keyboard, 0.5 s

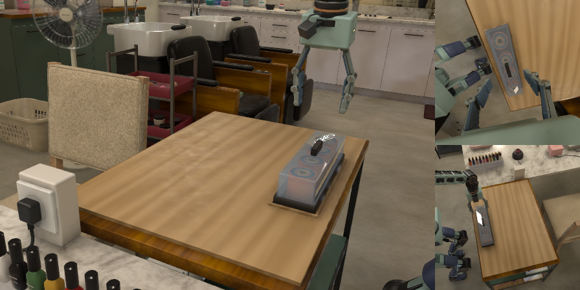R 230 229 847, 7 99 14, -89 0 46, 85. Base. Camera 443, 2 37 93, 100 -4 0

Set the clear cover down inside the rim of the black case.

> a3 r2 s6
